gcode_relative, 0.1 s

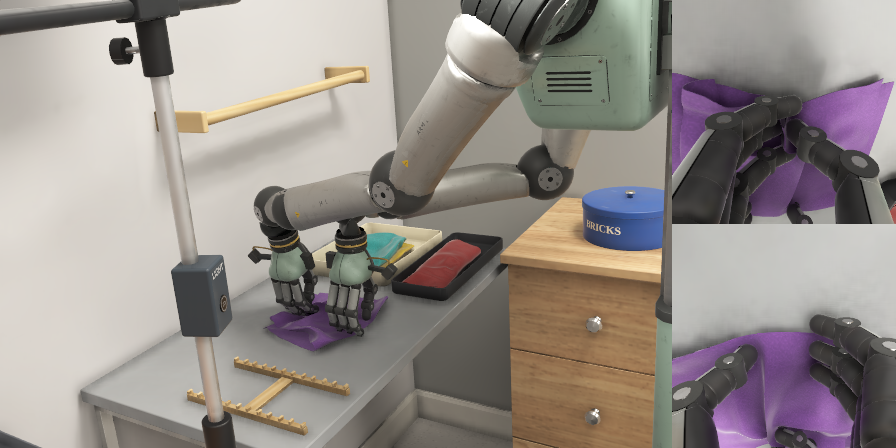R 490 19 778, 2 -1 -100, 0 100 -1, 42, tips 0 -31 145, 23 29 147, 0 28 146, -23 29 146. L 621 14 781, -1 -21 -98, 1 -98 21, 0, tips 0 10 145, 23 4 143, 0 -8 148, -23 6 144. Base. Camera -246 1092 1393, 55 -78 -31, -83 -55 -9

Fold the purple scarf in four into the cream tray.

T1 G91 G1 X0.0 Y0.0 Z0.0 A0.0 B0.0 C0.0 S38.1
T1 M100 (thumb) 0.0 3.3 -0.3
T1 M100 (index) 0.0 -3.2 -0.3
T1 M100 (middle) 0.0 -3.4 -0.3
T1 M100 (ring) 0.0 -3.4 0.1
